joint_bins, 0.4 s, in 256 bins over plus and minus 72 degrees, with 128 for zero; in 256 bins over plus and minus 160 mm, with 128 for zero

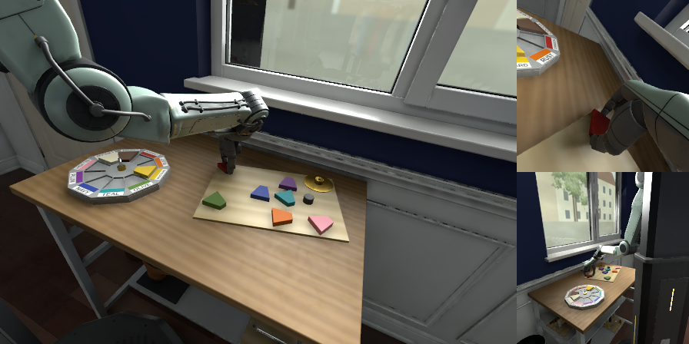R joints -25 14 71 35 -71 -73, 487 318 30, 0 0 -100, 0 100 0, 29, tips 20 22 148, 20 88 150, 8 53 84, -14 48 74. Torso joints 779. Camera 295 -327 440, 37 76 -54, 92 -37 10

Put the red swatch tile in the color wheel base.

128 126 140 126 121 135 32 128 128 128 128 128 128 128 128 124 128 129 125 128
